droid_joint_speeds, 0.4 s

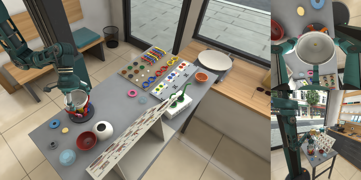R joints -114 -4 123 -38 -101 -122, 26 283 130, 0 0 -100, -73 -68 0, 106, tips 0 -63 153, 52 30 153, -53 31 152. Torso joints 826. Base. Camera 224 821 759, -51 -41 -75, -63 78 1

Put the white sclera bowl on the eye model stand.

[0.00, -0.03, -0.09, 0.01, 0.10, 0.08, 0.38, 0.000, 0.000, 0.000, 0.000, 0.000, 0.000, 0.000, 0.000, 0.000, 0.000, 0.000, 0.000, 0.000]
